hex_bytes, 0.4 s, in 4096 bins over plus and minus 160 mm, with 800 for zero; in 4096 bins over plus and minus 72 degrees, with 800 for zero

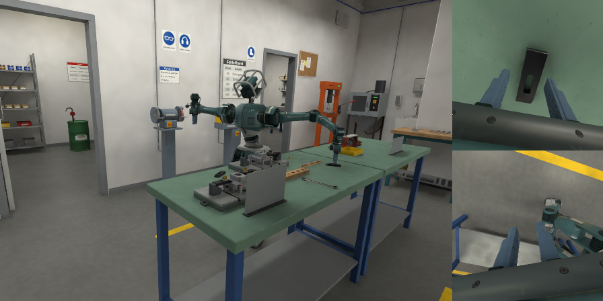R -251 280 2166, 0 100 0, 34 0 94, 26. L 782 468 1770, 0 100 0, -29 0 -96, 52. Base. Camera 502, 1 23 97, 100 -3 0

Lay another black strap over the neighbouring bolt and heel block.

800800800800800800C2E7B383C8EA7F98117EEDF3800800800
